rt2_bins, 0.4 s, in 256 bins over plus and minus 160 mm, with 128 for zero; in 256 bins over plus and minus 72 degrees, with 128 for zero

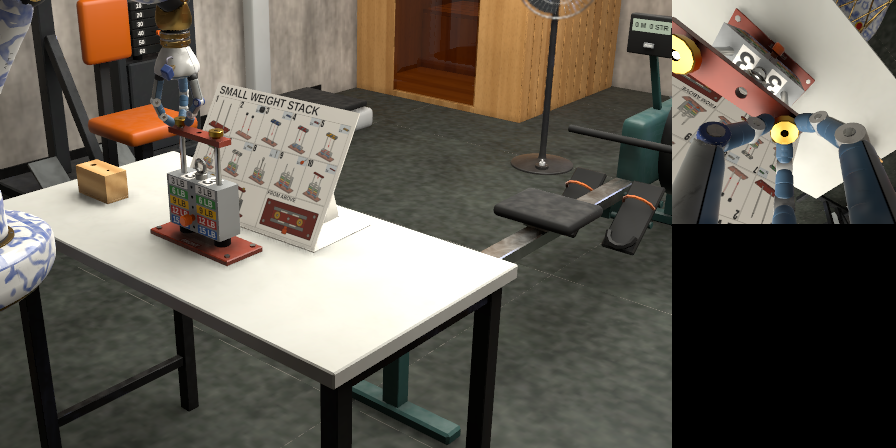R 495 -91 261, 0 -1 -100, -17 98 -1, 23, tips 0 -19 146, 17 11 146, -15 10 146. Base. Camera -611 -1532 773, 68 62 -39, 67 -74 0

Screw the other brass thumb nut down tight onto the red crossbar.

0 129 127 128 128 128 43 241 128 128 128 128 128 128 128 128 128 128 128 128
